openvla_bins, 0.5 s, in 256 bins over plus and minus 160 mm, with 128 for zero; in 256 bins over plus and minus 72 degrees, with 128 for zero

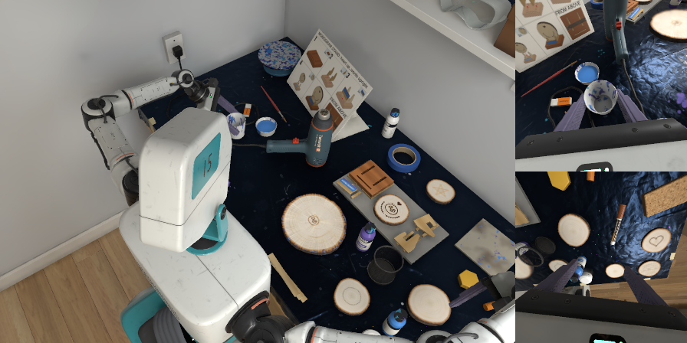R 498 369 987, -33 62 71, 27 78 -56, 112. L -76 -174 1523, 66 50 57, -10 81 -58, 69. Base. Camera 1197, 0 -59 -81

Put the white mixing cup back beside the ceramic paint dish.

128 128 128 128 128 128 223 128 132 134 128 128 128 190 128 128 128
